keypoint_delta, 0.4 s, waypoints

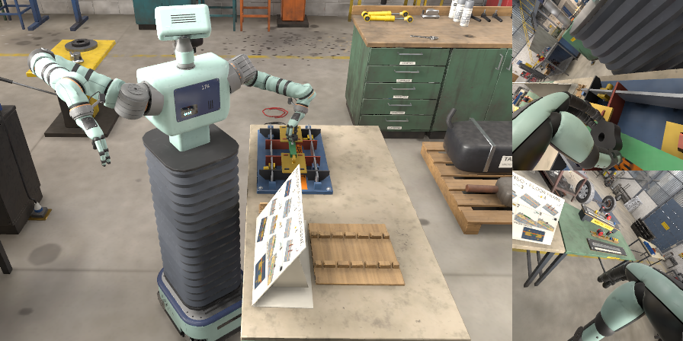R -453 715 1122, 0 100 0, 58 0 -82, 81, tips 13 -10 103, 18 89 104, 3 90 105. L 167 1031 1766, 2 100 -2, 51 0 86, 39, tips 13 -8 105, 18 -60 105, 3 -60 105. Base. Camera 1151, 0 57 82, 100 0 0

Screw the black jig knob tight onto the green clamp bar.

R500500500500500500500500500t500500500i500500500m500500500 L499505500494501486508500511t501482498i500510498m501506498 B500500500
